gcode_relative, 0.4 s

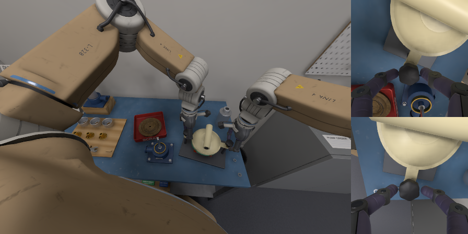R 430 -28 123, 0 0 -100, 91 41 0, 36, tips 0 -27 146, 0 26 146. L 378 161 122, 1 0 -100, -75 -66 -1, 34, tips 0 25 145, 0 -25 146. Base. Head 32 50. Camera 88 42 604, 54 34 -77, 53 -85 0

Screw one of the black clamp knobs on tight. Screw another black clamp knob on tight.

T1 G91 G1 X0.1 Y0.0 Z0.5 A0.1 B-0.3 C29.3 S39.2
T1 M100 (thumb) 0.0 -1.0 0.0
T2 G91 G1 X0.7 Y-0.3 Z0.3 A-0.1 B0.1 C29.3 S38.9
T2 M100 (thumb) 0.0 3.2 1.1
T2 M100 (index) 0.0 -2.5 0.2
